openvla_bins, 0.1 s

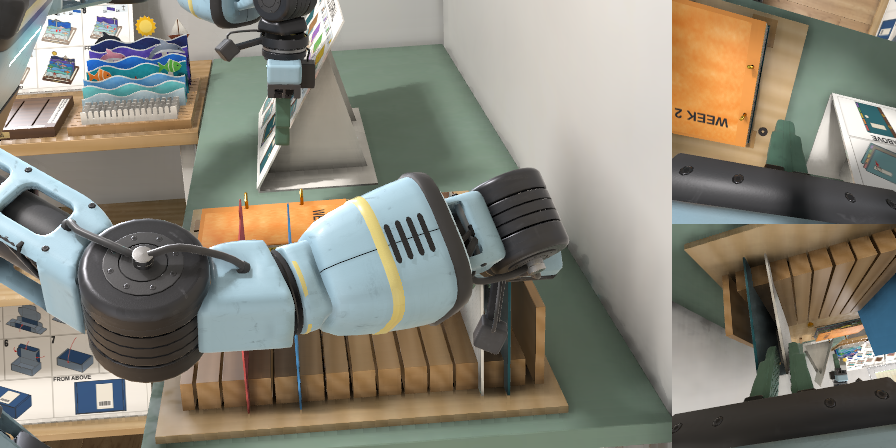R 147 53 1129, -1 26 96, -100 6 -3, 13. L -79 -129 1651, -4 93 37, -6 -38 92, 0. Base. Camera 628, -5 -92 -38

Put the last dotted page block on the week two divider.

128 128 128 128 128 128 0 128 128 128 128 128 128 1 128 128 128
